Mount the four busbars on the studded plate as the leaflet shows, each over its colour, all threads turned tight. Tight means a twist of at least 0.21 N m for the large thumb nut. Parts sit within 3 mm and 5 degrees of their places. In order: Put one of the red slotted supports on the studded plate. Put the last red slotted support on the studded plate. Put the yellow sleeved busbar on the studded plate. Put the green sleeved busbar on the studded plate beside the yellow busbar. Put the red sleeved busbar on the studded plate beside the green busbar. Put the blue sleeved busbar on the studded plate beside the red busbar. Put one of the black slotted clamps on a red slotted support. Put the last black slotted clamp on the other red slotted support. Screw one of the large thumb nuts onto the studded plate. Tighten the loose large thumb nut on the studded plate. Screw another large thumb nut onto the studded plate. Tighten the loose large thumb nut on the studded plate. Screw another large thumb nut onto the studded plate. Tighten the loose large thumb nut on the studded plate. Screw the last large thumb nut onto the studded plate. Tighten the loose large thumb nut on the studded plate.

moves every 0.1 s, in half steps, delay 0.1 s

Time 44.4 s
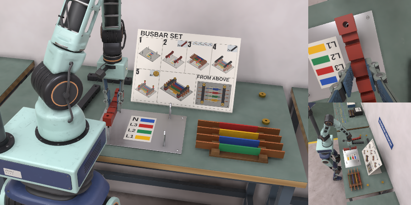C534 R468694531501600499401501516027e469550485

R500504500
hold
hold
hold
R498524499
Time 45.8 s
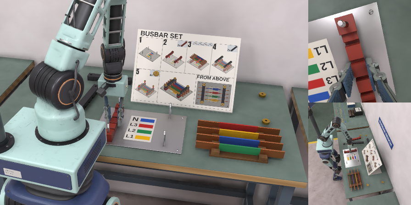C534 R468711531501600499401501516027e472559501

hold
hold
hold
R500500500500500500513
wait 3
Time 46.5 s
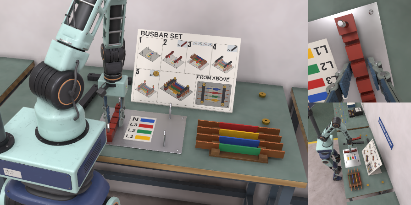C534 R468711531501600499401501516040e472559501

R500490500
R500468500
R492450504
R474446516500498500500
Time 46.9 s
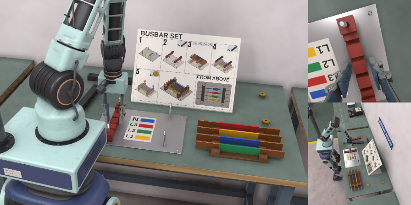C534 R468705531501600499401501516040e471555496

R450456536500496500504
R424472557500496500500
R402484570500496500500
R394494575500496500500
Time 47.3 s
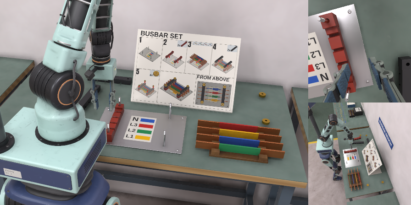C534 R453698542501600499401501513044e464553498

R394498575502494501500e471526558
R394500575500494503500e472530561
R398502575e465532561
R409504568502496501500e463532552
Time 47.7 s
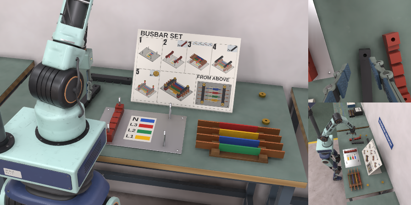C534 R430697559501600499400501510044e456559511

R418504557e466530545
R433506546502498501500
R453510533
R475514519
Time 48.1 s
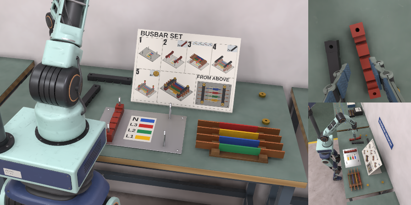C534 R415699569501600499400501508044e449566520

R489512509
R496508502
hold
hold
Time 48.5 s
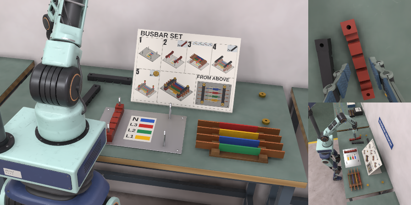C534 R414701570501600500400501508044e448567522

hold
R502526504
R503550507
R504554505
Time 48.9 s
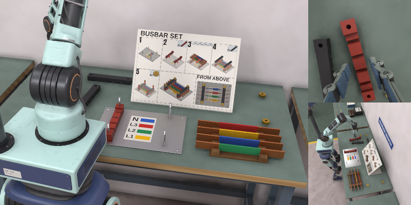C534 R414706571501600500400501508044e448570525

R502540501
R501520498
R500506500
R500500500
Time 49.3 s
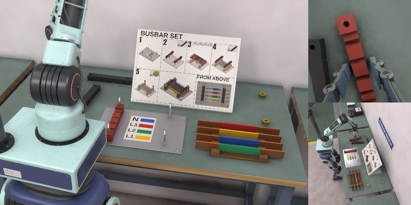C534 R414712571501600500400501508044e447573527

R500500500500500500471
hold
hold
hold
hold
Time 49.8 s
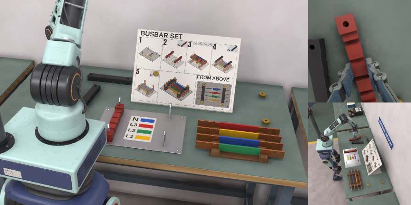C534 R414712571501600500400501508028e447573527

hold
hold
hold
R503470500
R511440495
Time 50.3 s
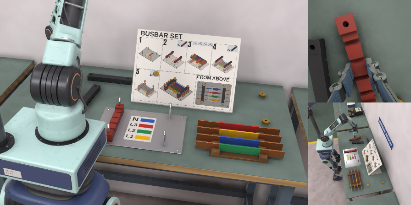C534 R414711571501600500400501508027e447572526

R536420484
R562420470500502500500e545444432
R586432460
R607448453498502499500
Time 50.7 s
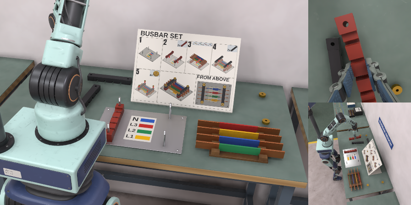C534 R424695567501600501400501509027e455560512

R614466448498504499500
R616478447
R613486447500504500500
R617490448
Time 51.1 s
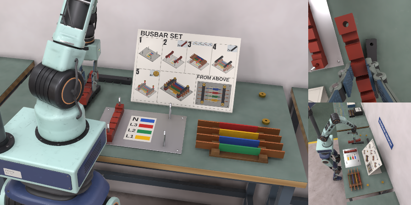C534 R448688555500600500401500511027e464553496

R618494446498504499500e538488446
R616496447e537494450
R616498447500504497500
R617498445
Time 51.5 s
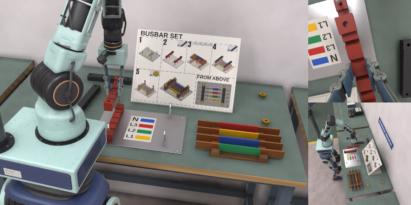C534 R474687543500600500401500513027e472551485

R616498447500504500500
R617500448
R612500449500502497500
R601500453500502497500
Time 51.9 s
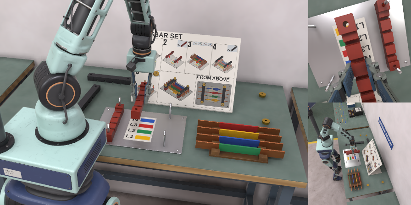C534 R499688531500600500401499516027e480552476

R582502462e534512475
R568508469498502499500e534514480
R544512479
R524516490
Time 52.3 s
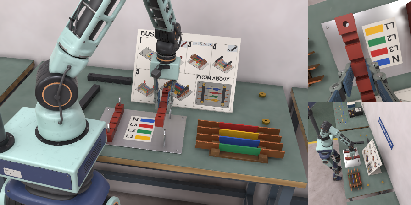C534 R516689523500600500401500517027e487555472

R510512497
R503506500
hold
hold
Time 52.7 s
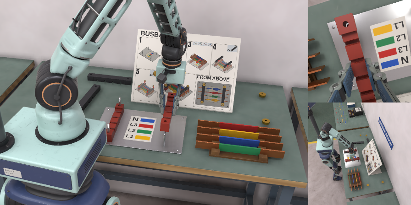C534 R518691522501600500401501517027e488556472

R497500500
R497502500500498500500
R499506502
R499508502
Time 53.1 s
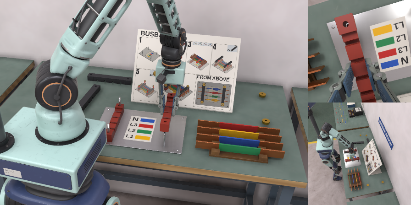C534 R518692523501600500401501516027e488556473

R500508500
R498508499
R500508500
R500504500
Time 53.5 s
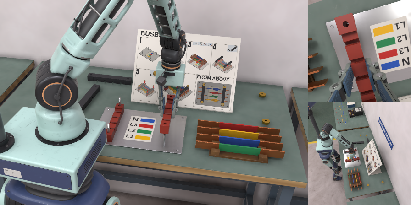C534 R517694523501600500401501516027e489557474

hold
hold
R500524500
R500552500
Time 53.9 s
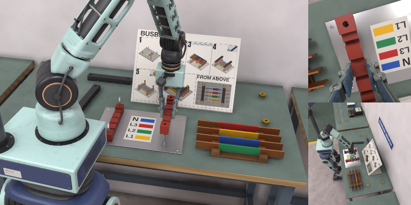C534 R518696523501600500401501516027e491558475

R500564500
R498558499
R498546499
R499530502
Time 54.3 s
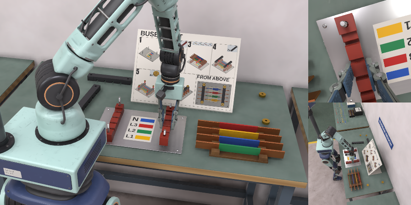C534 R518709523501600500401501516027e496565481

R500512500
R500502500
hold
hold
R500498500
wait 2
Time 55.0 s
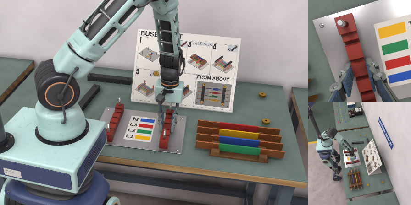C534 R518711523501600500401501516027e497566482

hold
R500500500500500500512
hold
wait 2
R500492500
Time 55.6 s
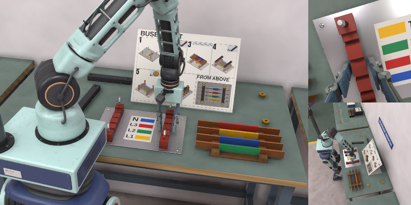C534 R518711523501600500401501516039e497566482

R500468500
R508448499500506500482
R525442496500520500500
R552446492500540500500
